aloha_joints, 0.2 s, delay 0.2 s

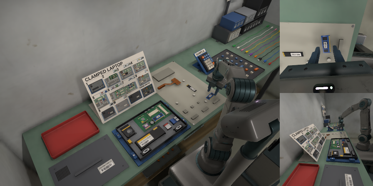R joints 44 4 1 113 0 62 37, 348 -273 48, 0 -1 -100, -99 -16 0, 39. Torso joints 296. Base. Camera -131 597 986, 58 -37 -73, -56 -83 -2
[0.775, 0.078, 0.019, 1.973, -0.005, 1.086, 0.652, 0.35, 0.296, 0.000, 0.000, 0.000]

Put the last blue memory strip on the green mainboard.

[0.774, 0.083, 0.019, 1.986, -0.008, 1.066, 0.655, 0.35, 0.296, 0.000, 0.000, 0.000]
